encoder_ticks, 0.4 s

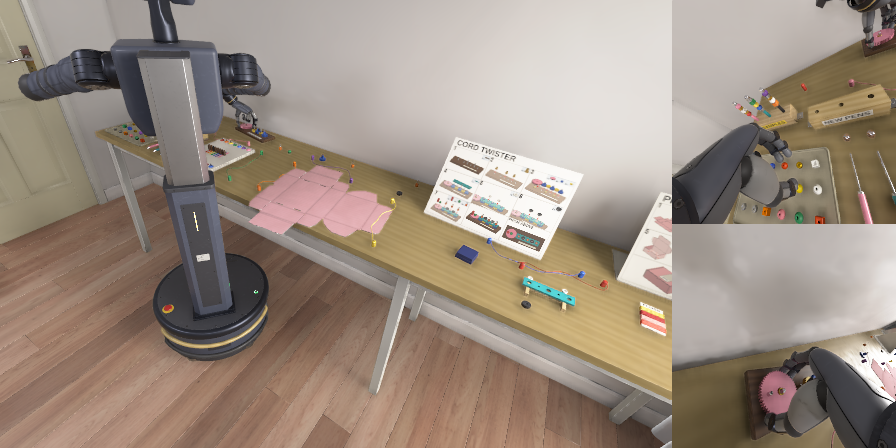R joints 66 22 -82 56 47 -104 136, 612 -279 33, 0 0 -100, -20 -98 0, 58, tips 16 10 125, 23 84 126, 7 83 125, -10 42 59, -21 41 54. L joints 62 50 -71 106 53 -59 33, 564 173 133, 0 0 -100, -91 42 0, 30, tips 14 -24 124, 24 -69 125, 6 -70 125, -10 -40 66, -22 -39 59. Torso joints 728. Base. Camera -1246 -94 723, 75 -31 -59, -33 -94 8
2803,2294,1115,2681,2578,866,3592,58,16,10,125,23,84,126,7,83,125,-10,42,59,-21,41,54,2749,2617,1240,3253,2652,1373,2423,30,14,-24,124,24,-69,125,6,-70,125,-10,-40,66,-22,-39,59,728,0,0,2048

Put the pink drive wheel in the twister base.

2809,2300,1120,2696,2580,853,3592,62,16,8,125,24,86,126,7,85,125,-10,42,59,-21,40,54,2749,2617,1240,3253,2652,1373,2423,30,14,-25,125,24,-68,125,6,-70,125,-10,-40,65,-21,-39,59,728,0,0,2048
